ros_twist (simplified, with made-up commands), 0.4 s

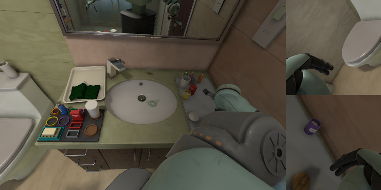R 38 -583 109, 1 0 -100, -38 -92 0, 54, tips 12 6 104, 18 73 106, 3 73 105. L 398 327 138, 0 0 -100, -87 -50 0, 81, tips 13 10 103, 18 -89 104, 3 -90 105. Base. Head -46 45. Camera 94 -59 600, 42 -51 -75, -72 -69 7

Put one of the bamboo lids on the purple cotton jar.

right_twist: {linear: {x: -0.119, y: -0.005, z: -0.093}, angular: {x: 0.01, y: 0.01, z: -0.61}}
right_gripper: {position: 0.055}
right_thumb: {thumb_x: 0.000, thumb_y: 0.000, thumb_z: 0.000}
right_index: {index_x: 0.000, index_y: 0.000, index_z: 0.000}
right_middle: {middle_x: 0.000, middle_y: 0.000, middle_z: 0.000}
left_twist: {linear: {x: 0.000, y: 0.000, z: 0.000}, angular: {x: 0.00, y: 0.00, z: 0.00}}
left_gripper: {position: 0.081}
left_thumb: {thumb_x: 0.000, thumb_y: 0.000, thumb_z: 0.000}
left_index: {index_x: 0.000, index_y: 0.000, index_z: 0.000}
left_middle: {middle_x: 0.000, middle_y: 0.000, middle_z: 0.000}
cmd_vel: {linear: {x: 0.000, y: 0.000}, angular: {z: 0.000}}
head: {pan: 0.00, tilt: 0.00}
